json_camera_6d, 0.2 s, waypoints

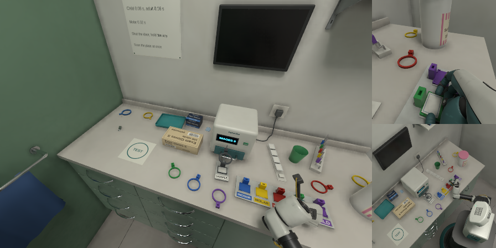R 472 335 620, 18 30 93, 95 20 -25, 22, tips 17 21 107, 17 72 108, 6 44 67, -10 41 59, -21 40 54. Base. Camera 669, 0 -77 -64
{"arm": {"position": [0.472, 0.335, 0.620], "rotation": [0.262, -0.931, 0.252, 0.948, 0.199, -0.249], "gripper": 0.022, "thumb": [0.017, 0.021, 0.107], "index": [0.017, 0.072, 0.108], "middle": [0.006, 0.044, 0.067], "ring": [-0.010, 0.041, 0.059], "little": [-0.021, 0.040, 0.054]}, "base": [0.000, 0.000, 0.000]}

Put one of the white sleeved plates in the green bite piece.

{"arm": {"position": [0.472, 0.336, 0.619], "rotation": [0.269, -0.929, 0.254, 0.948, 0.209, -0.240], "gripper": 0.007, "thumb": [0.017, 0.023, 0.106], "index": [0.018, 0.068, 0.107], "middle": [0.007, 0.044, 0.067], "ring": [-0.010, 0.041, 0.060], "little": [-0.021, 0.040, 0.054]}, "base": [0.000, 0.000, 0.000]}
